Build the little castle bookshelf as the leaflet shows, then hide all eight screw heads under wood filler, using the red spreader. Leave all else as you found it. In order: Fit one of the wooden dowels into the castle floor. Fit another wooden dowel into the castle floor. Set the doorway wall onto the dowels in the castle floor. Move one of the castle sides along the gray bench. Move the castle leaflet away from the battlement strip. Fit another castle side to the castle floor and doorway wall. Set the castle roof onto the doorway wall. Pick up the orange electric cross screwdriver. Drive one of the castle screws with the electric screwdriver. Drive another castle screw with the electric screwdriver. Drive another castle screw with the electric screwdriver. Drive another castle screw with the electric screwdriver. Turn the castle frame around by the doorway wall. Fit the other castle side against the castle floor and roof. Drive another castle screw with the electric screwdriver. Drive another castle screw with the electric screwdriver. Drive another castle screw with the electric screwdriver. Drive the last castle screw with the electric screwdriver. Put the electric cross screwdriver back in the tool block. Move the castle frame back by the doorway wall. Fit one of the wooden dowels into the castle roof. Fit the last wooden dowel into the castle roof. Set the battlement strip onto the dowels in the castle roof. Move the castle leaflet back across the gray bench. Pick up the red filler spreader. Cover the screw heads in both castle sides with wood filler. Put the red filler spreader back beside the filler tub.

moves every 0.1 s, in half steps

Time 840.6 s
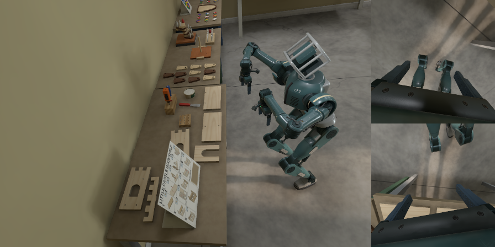C543 R560796641500600500523500403110e582755710 L578813571500600500477500597110e601770501

hold
R500498500 L500498500
R500490500e500490500 L500490500e500490500
R500480500e500478500 L500480500e500478500
R500470500e500468500 L500470500e500470500
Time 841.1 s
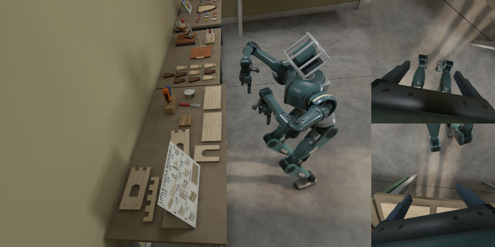C543 R560794641500600500523500403110e582752710 L578810571500600500477500597110e601767501

R500462500e500462500 L500462500e500464500
R500454500e500458500 L500454500e500456500
R500446500e500454498 L500446500e500450502
R500448500e500454498 L500448500e500452502
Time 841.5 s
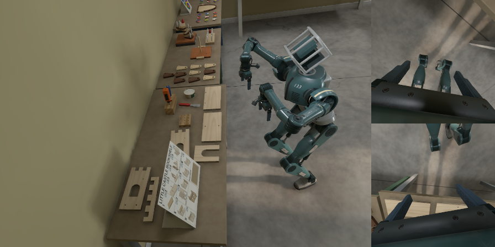C543 R560784641500600500523500403110e582744710 L578801571500600500477500597110e601758501

R500456500e500456500 L500456500e500456500
R500460500e500458500 L500460500e500458500
R500460500e500458500 L500460500e500460500
R500456500e500458500 L500456500e500458500
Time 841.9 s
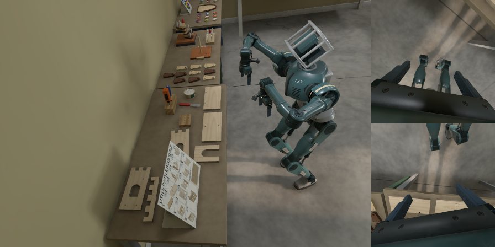C543 R560775641500600500523500403110e582734710 L578791571500600500477500597110e601749501

R500458500e500458500 L500458500e500458500
R500458500e500458500 L500458500e500458500
R500460500e500458500 L500460500e500458500
R500458500e500458500 L500458500e500458500
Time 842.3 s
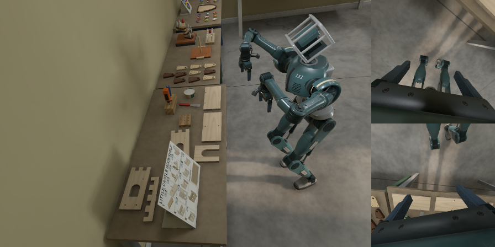C543 R560766641500600500523500403110e582725710 L578782571500600500477500597110e601740501

R500460500e500460500 L500460500e500460500
R500458500e500460500 L500458500e500460500
R500462500e500460500 L500462500e500462500
R500460500e500460500 L500460500e500460500
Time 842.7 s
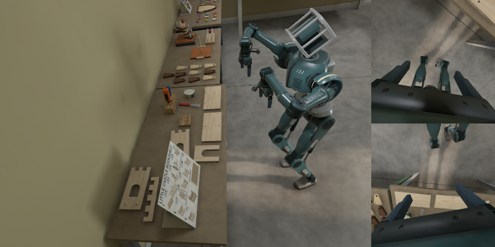C543 R560757641500600500523500403110e582716710 L578773571500600500477500597110e601731501

R500460500e500460500 L500462500e500460500
R500460500e500460500 L500460500e500460500
R500462500e500460500 L500460500e500460500
R500462500e500460500 L500460500e500460500
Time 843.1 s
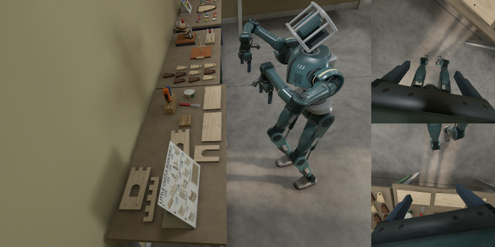C543 R560748641500600500523500403110e582708710 L578764571500600500477500597110e601723501

R500462500e500460500 L500462500e500460500
R500460500e500460500 L500462500e500460500
R500462500e500462500 L500464500e500462500
R500470500e498466502 L500470500e500466498
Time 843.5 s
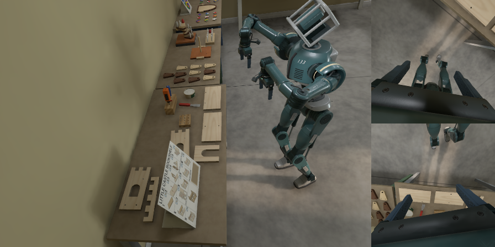C543 R560740641500600500523500403110e582699710 L578756571500600500477500597110e601714501

R500482500e498472502 L500480500e500474498
R500492500 L500492500
hold
hold
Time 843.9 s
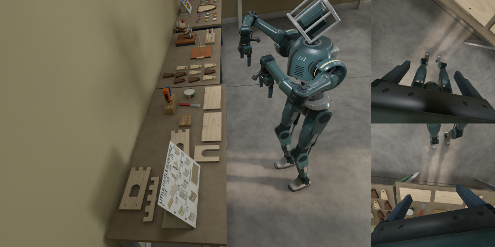C543 R560738641500600500523500403110e582696710 L578754571500600500477500597110e601711501

hold
hold
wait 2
L500500502502498500500
L501500508506494497500
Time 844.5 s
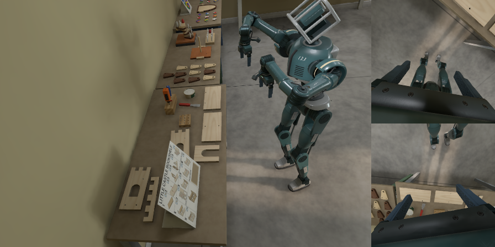C543 R560738641500600500523500403110e582696710 L578754571500600501476499597110e601711501

L502500512509492494500
L503502516513488494500e505498495
L501502520515484493500e507496493
L502500524519482491500e505500495
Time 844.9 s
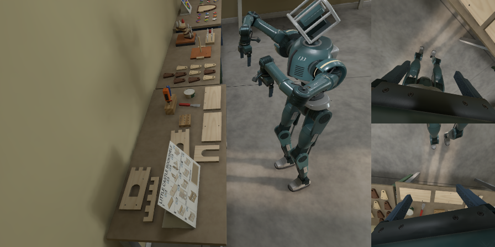C543 R560738641500600500523500403110e582696710 L579754575505599511466491594110e601711500

L501498530522478488500e505504493
L499494533526474485500e507506491
L498492537528470485500e508506488
L495488539532466482500e510506488
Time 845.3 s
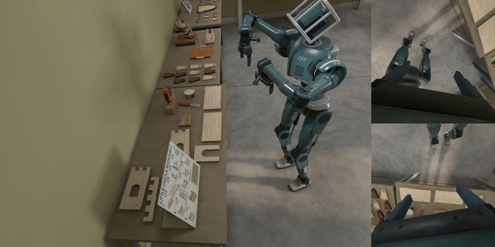C543 R560738641500600500523500403110e582696710 L578753583510594532446478582110e603712498

L491482542533462478500e510504488
L483474541536458476500e512508486
L474468541538452473500e513508484
L468464540542450471500e513512484
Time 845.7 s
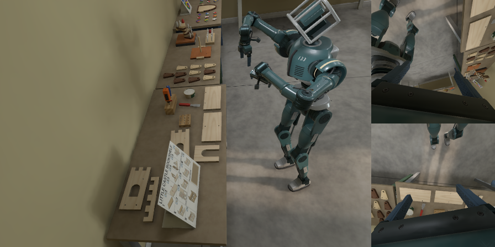C543 R560737641500600500523500403110e582696710 L574747592511579560419473552110e605714495

L457456536543446466500e513512484
L446450527545442464500e517506483
L432444520548440461500e517508483
L418438506551436457500e517510483
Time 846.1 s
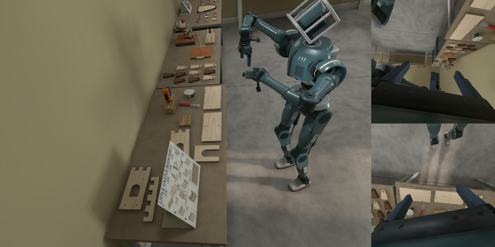C543 R560738641500600500523500403110e582696710 L561736597498552585401488504110e608715492

L407438489553434454500e517512483
L394438471555432454500e519508483
L385436455557432456500e518506485
L380432439558432458500e514496489
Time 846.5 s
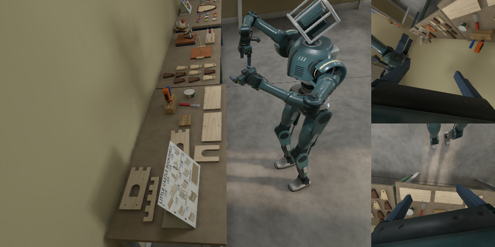C543 R560738641500600500523500403110e582696710 L538722589464520591414530460110e612717489

L380430429557432464500
L384422424556434472500
L393412421555438478500
L403396417557440486500
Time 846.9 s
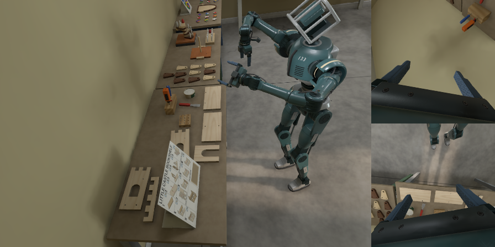C543 R560738641500600500523500403110e582696710 L514705572427497569447566447110e613712488

L419386414556442497500
L436376407556444505500e497444521
L453368401557446511500e500434524
L473362399558448517500e502436526
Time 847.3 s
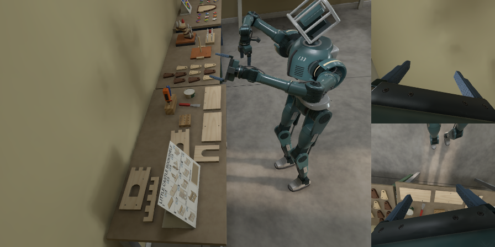C543 R560737641500600500523500403110e582696710 L502679551408473528463585461110e613701492

L494360393561450522500e505436528
L518360389560452530500e509436531
L542360389559454539500e514436532
L565364394558458545500e516436534
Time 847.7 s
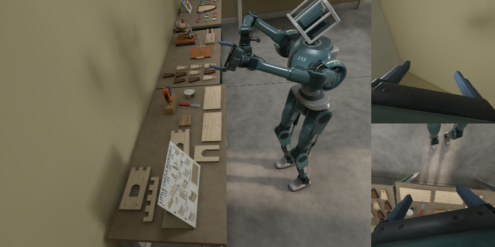C543 R560738641500600500523500403110e582696710 L507650527416450478452587487110e615688498

L586372396557458549500e520436535
L604386395555456549500e522440537
L607416392557450539500e521444539
L585464394557448513500e514456536
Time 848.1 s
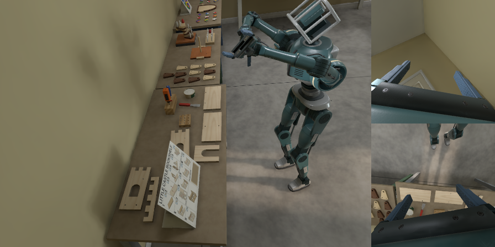C543 R560737641500600500523500403110e582696710 L528630504448448432429571500110e620676505

L544518411552456481500e503472530
L511552433546470458500e496486523
L496568454544482448500e492490522
L493572471544490446500e491492520
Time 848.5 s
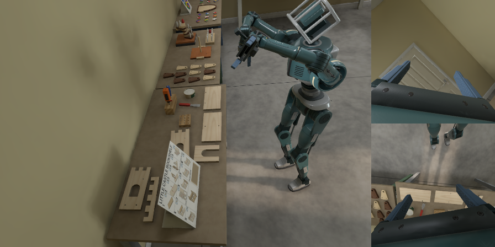C543 R560738641500600500523500403110e582696710 L530641490455490411452587515110e620672510

L495574485542498446500e491494518
L495576497542506448500e494496513
L497576505545512454500e496496511
L500574512546514460500e495498509
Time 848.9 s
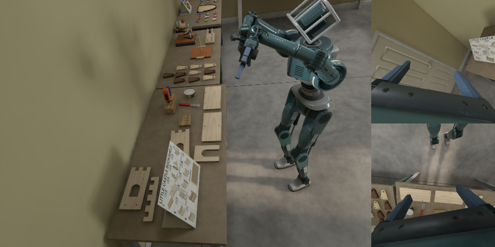C543 R560737641500600500523500403110e582696710 L530657490455535418487588545110e618671513

L502574514545514466500e496502503
L505570515546514472500e498504498
L507564515547512478500e497504496
L507558519546512482500e499504494
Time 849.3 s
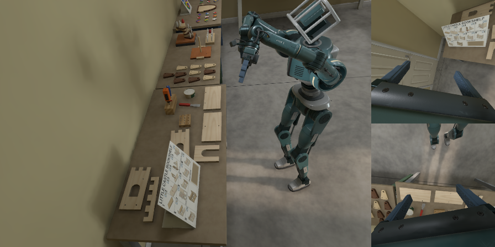C543 R560738641500600500523500403110e582696710 L531671493457568440508569572110e618671513

L508552521544512484500e499506492
L508544523542510487500e499506492
L508536525541510489500e499506492
L507528527539512491500e501506492
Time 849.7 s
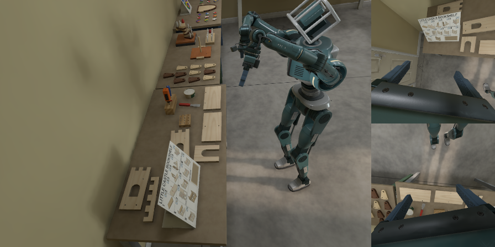C543 R560737641500600500523500403110e582696710 L532680499460586468520543588110e618672511

L507522527537512494500e501506494
L508514525532510495500e501504494
L508508525528508497500e501504494
L506504523528510497500e499504494
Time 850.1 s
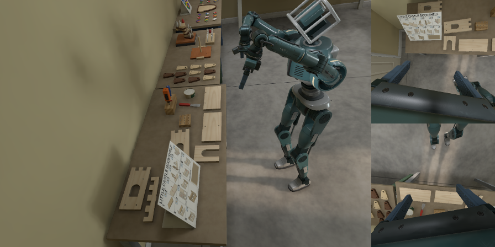C543 R560738641500600500523500403110e582696710 L534683504461592492528520594110e618673510

L506504521524510498500e499504496
L505502517520508499500e499502496
L505498515518506499500e500502498
L504496513516504499500e500502498
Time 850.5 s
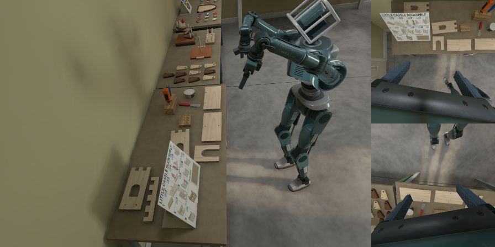C543 R560737641500600500523500403110e582696710 L535683508462592508534506594110e618674509

L502498512512504500500e500502498
L501500508508504501500
L501500504506502501500
hold
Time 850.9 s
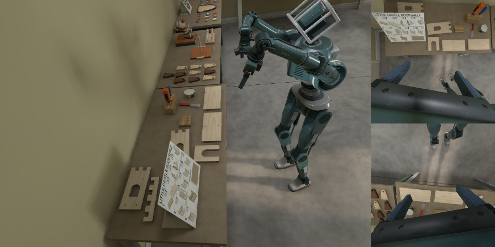C543 R560737641500600500523500403110e582696710 L535683509462591514535500594110e618674508

hold
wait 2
R502500498498500498500
R503500491495502497500
R505502483493504493500
